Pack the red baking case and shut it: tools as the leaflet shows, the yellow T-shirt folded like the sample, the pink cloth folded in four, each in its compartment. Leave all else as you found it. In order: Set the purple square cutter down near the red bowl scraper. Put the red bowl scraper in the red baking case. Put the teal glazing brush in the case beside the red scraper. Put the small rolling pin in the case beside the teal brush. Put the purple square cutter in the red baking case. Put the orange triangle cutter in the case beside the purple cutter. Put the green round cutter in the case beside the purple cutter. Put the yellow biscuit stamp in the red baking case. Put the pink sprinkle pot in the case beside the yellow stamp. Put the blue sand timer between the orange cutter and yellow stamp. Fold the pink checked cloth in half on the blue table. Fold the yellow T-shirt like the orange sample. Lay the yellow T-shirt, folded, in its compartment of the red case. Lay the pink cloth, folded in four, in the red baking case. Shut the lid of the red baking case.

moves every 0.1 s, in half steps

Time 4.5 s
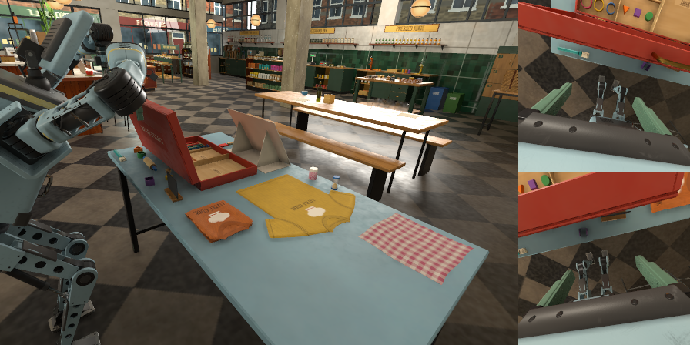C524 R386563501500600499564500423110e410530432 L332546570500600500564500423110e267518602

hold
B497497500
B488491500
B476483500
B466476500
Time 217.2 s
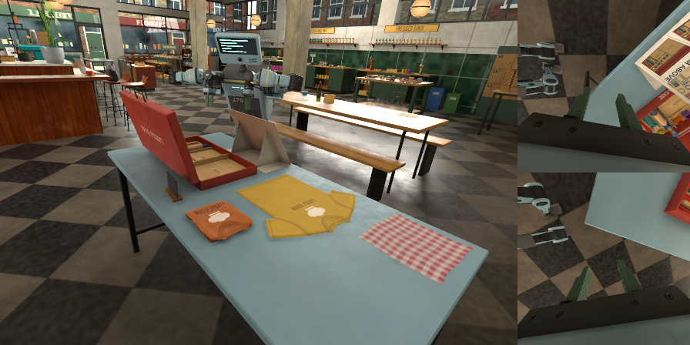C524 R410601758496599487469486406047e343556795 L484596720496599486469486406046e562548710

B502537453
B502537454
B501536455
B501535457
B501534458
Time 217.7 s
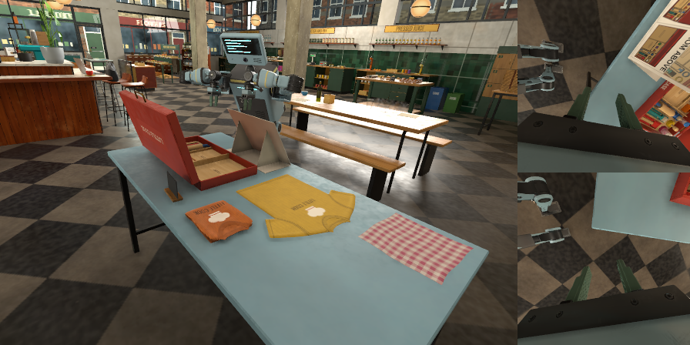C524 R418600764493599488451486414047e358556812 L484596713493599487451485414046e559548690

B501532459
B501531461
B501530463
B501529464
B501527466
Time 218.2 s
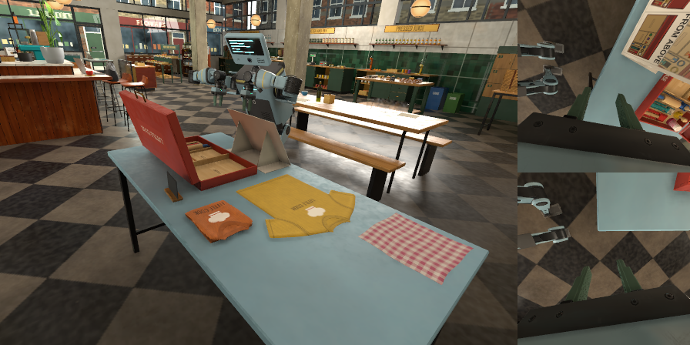C524 R425600768491599489439486422047e373556824 L483596707491599488439485422046e553548674

B501525469
B501523471
B501522473
B500520475
B500518477
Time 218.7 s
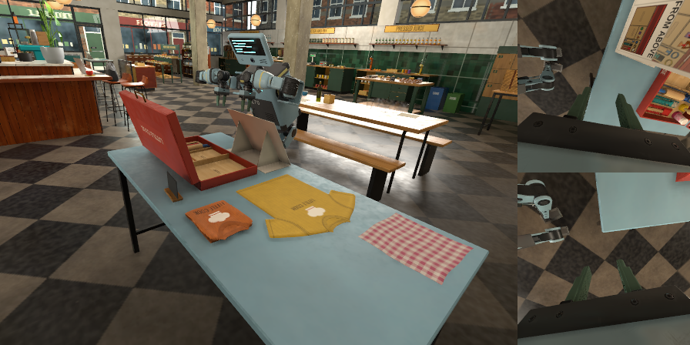C524 R430601770490599490431486429047e385556831 L481596704490599489432485429046e548548662

B500516480
B500514482
B500512485
B500510487
B500508490
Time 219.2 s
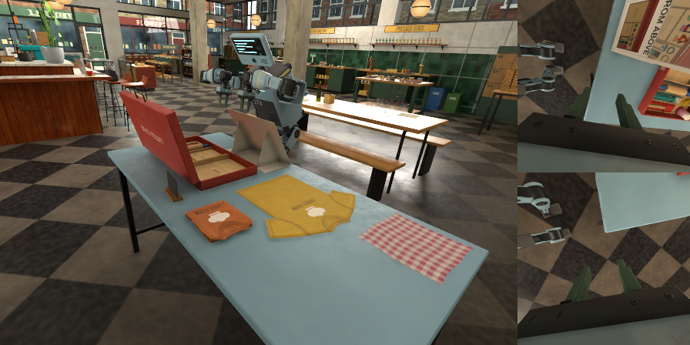C524 R434601771490599491427486434047e393556835 L480596701489599490427485434046e544548656

B500506493
B500504495
hold
hold
B500502500
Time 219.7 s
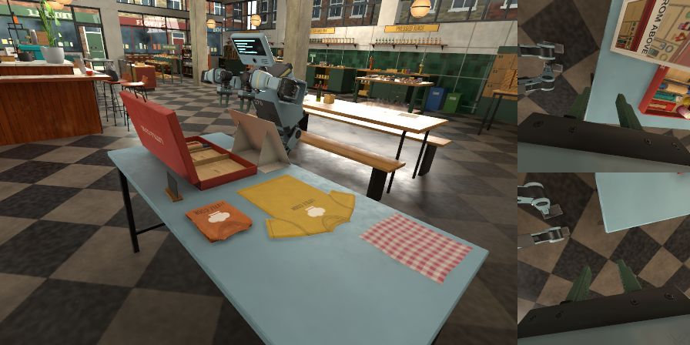C524 R435601771489599491425486435047e394556836 L480596701489599490425485435046e543548654

B500504500
B500505500
B500506500
B500508500
B500510500
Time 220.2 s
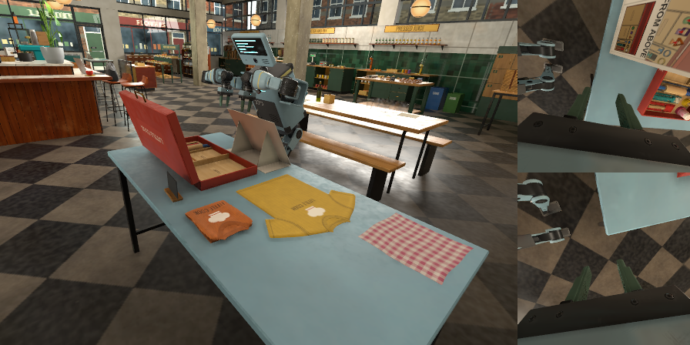C524 R437601769489599491425486435047e396556834 L482596699489599490425485435046e545548652

B500511500
B500513500
B500514500
B500515500
B500517500
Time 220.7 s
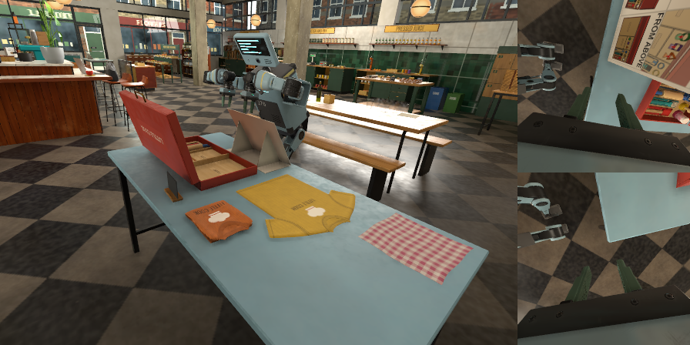C524 R442601764489599491425486435047e401556828 L487596693489599490425485435046e550548647

B500518500
B500519500
B500521500
B500523500
B500524500
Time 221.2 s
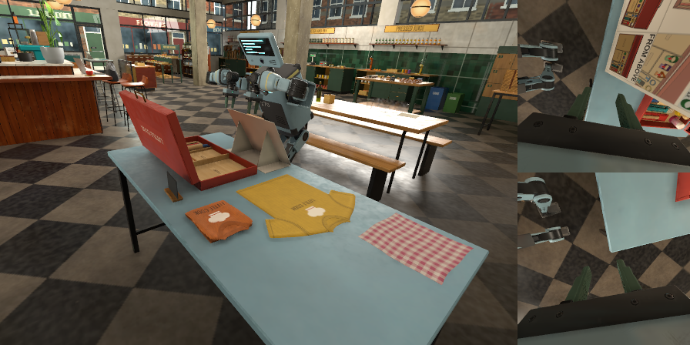C524 R449601755489599491425486435047e409556820 L494596685489599490425485435046e557548638

B500525500
B500525500
B500526500
B500528500
B500530500
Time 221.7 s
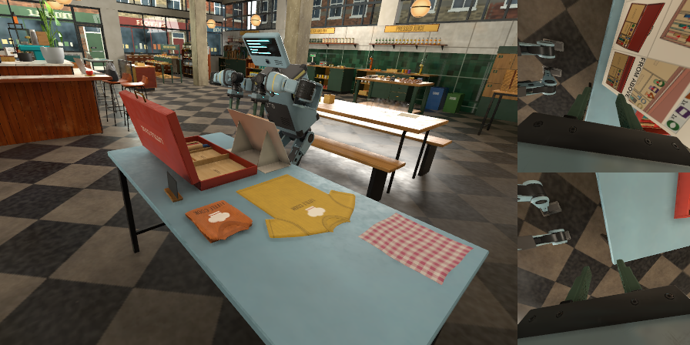C524 R459601744489599491425486435047e418556809 L503596674489599490425485435046e567548628

B500531500
B500531500
B500532500
B500533500
B500534500
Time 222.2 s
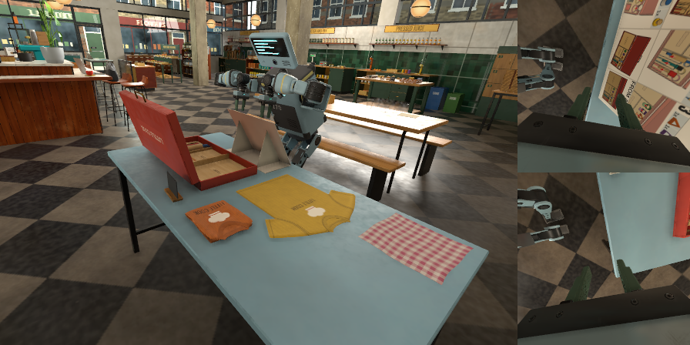C524 R469601733489599491425486435047e430556796 L514596662489599490425485435046e578548614

B500535500
B500536500
B500537500
B500537500
B500537500
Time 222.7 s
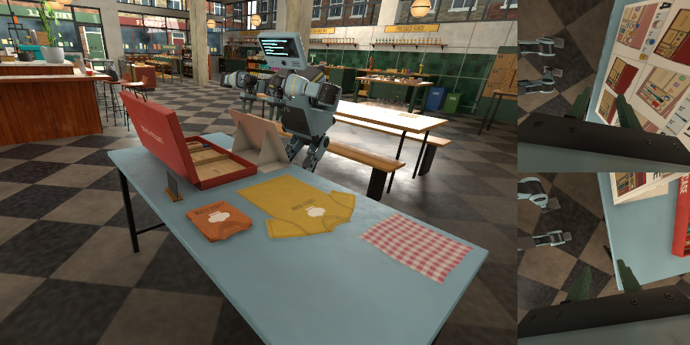C524 R484601716489599491425486435047e443556781 L528596646489599490425485435046e591548599

B500538500
B500539500
B500540500
B500540500
B500540500
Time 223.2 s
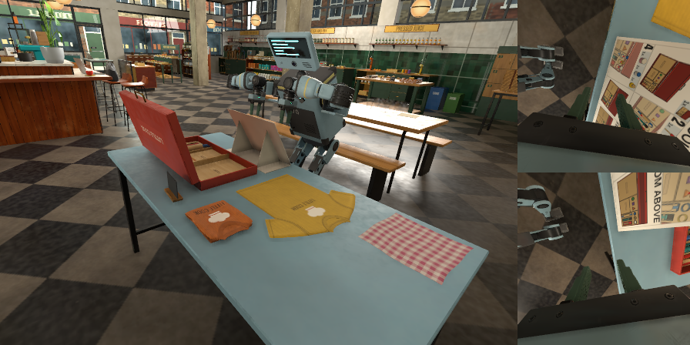C524 R496601702489599491425486435047e457556765 L541596631489599490425485435046e606548583

B500540500
B500540500
B500540500
B500540500
B500541500
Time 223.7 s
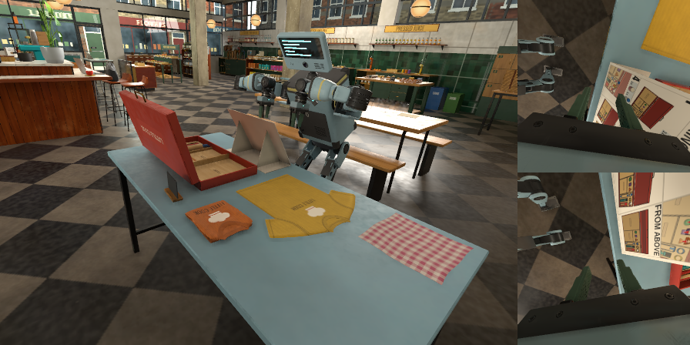C524 R512601683489599491425486435047e472556748 L557596613489599490425485435046e620548567

B500541500
B500541500
B500540500
B500540500
B500540500
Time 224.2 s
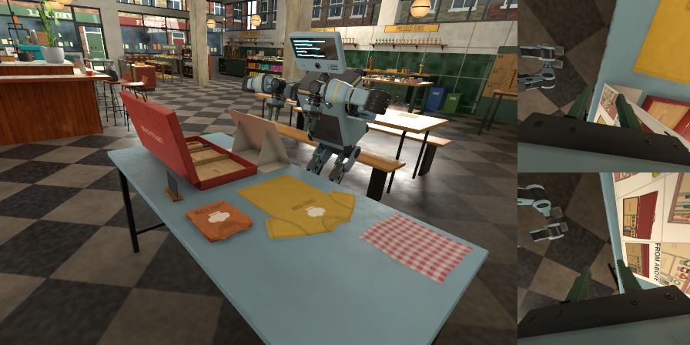C524 R527601666489599491425486435047e487556731 L572596596489599490425485435046e635548550

B500540500
B500539500
B500539500
B500539500
B500538500
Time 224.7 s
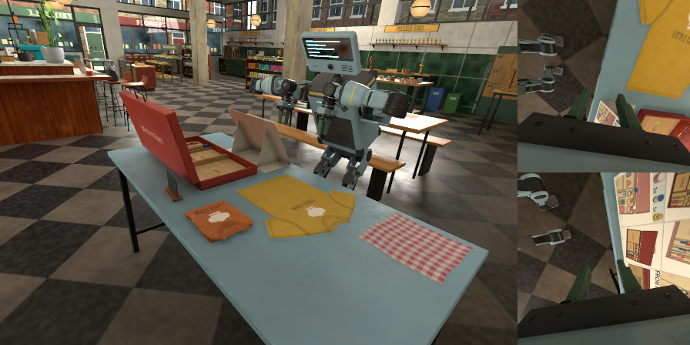C524 R542601650489599491425486435047e501556715 L586596580489599490425485435046e649548533

B500537500
B500537500
B500536500
B500535500
B500535500
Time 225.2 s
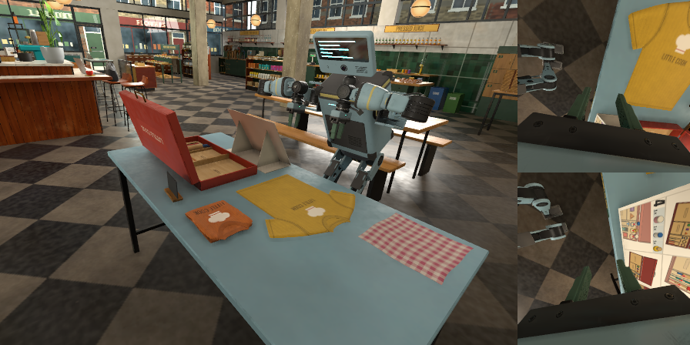C524 R555601635489599491425486435047e514556700 L600596564489599490425485435046e663548518

B500534500
B500533500
B500532500
B500531500
B500530500
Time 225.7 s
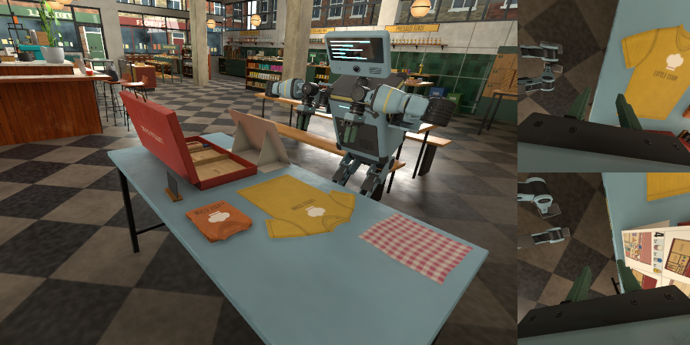C524 R567601621489599491425486435047e526556686 L612596551489599490425485435046e675548505

B500528500
B500527500
B500527500
B500526500
B500524500
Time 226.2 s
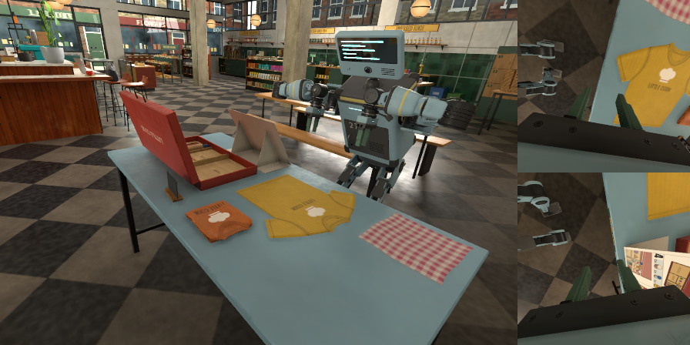C524 R577601610489599491425486435047e536556675 L622596539489599490425485435046e685548493

B500522500
B500521500
B500520500
B500519500
B500518500
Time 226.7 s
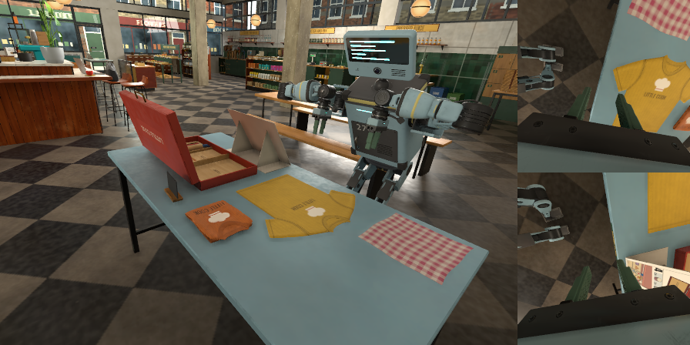C524 R585601601489599491425486435047e544556666 L629596531489599490425485435046e692548485

B500517500
B500515500
B500513500
B500512500
B500510500
